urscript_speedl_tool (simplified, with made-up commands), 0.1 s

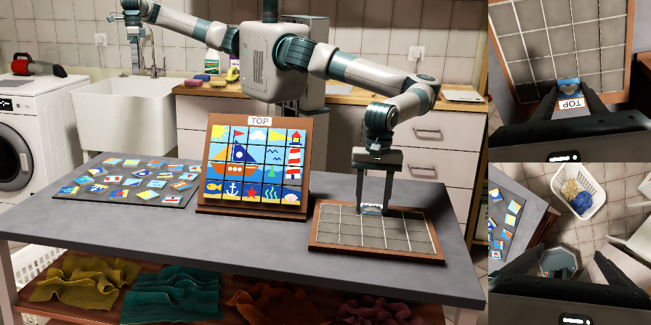R -433 310 1937, 0 100 0, -17 0 98, 128. L 356 571 1200, 0 100 1, -98 0 20, 60. Base. Camera 610, 0 35 94, 100 0 0

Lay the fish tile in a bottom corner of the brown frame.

right: speedl(in_tool([0.000, 0.000, 0.000, 0.00, 0.00, 0.00]), a=5)
right: rq_move(0)
left: speedl(in_tool([0.015, 0.013, -0.070, 0.00, 0.00, 0.00]), a=5)
left: rq_move(135)
set_base([0.000, 0.000, 0.00])
